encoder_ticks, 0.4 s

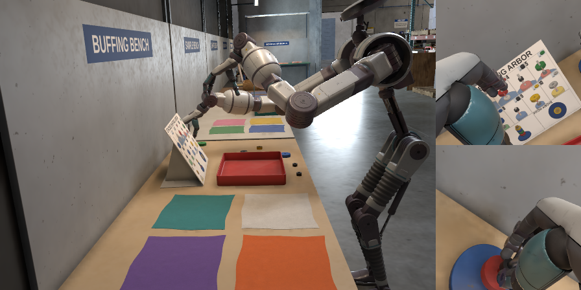R joints 77 13 -35 56 20 -66 21, 1003 -154 93, 3 -4 -100, 100 0 3, 14, tips 22 41 153, 30 76 154, 6 76 153. L joints 85 32 -39 106 42 -104 42, 776 151 376, 0 0 -100, -100 0 0, 119, tips 22 14 152, 30 -130 154, 6 -130 154. Torso joints 489. Base. Camera 614 2005 586, 10 -96 -24, -99 -9 -5
2927,2193,1655,2690,2273,1300,2288,14,22,41,153,30,76,154,6,76,153,3010,2412,1609,3250,2520,861,2528,119,22,14,152,30,-130,154,6,-130,154,489,0,0,2048

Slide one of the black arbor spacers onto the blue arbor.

2927,2193,1655,2691,2273,1300,2288,16,22,40,153,30,77,154,6,76,153,3010,2412,1609,3250,2520,861,2528,119,22,14,152,30,-130,154,6,-130,154,489,0,0,2048
